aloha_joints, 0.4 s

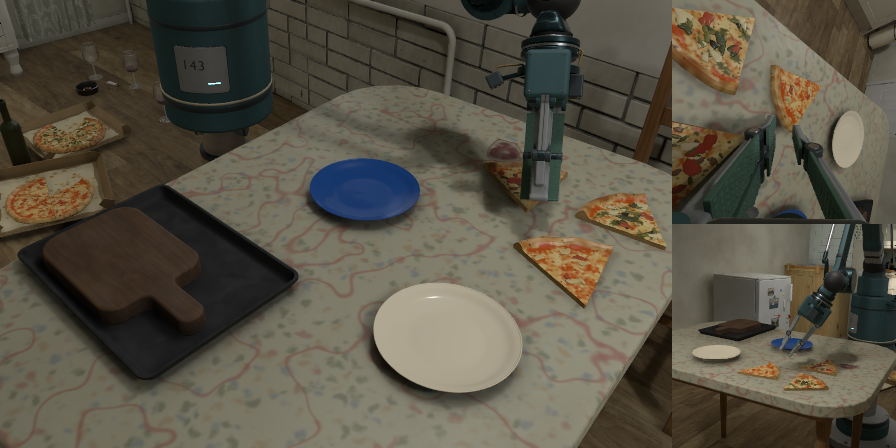R joints -54 47 145 -28 73 -13, 687 674 84, 54 -3 -84, 80 -31 52, 29. Torso joints 165. Camera 1551 373 652, -80 -3 -60, -4 100 0
[-0.945, 0.817, 2.538, -0.494, 1.273, -0.226, 0.18, 0.165]

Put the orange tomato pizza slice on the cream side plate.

[-0.978, 0.868, 2.512, -0.529, 1.262, -0.471, 0.18, 0.165]
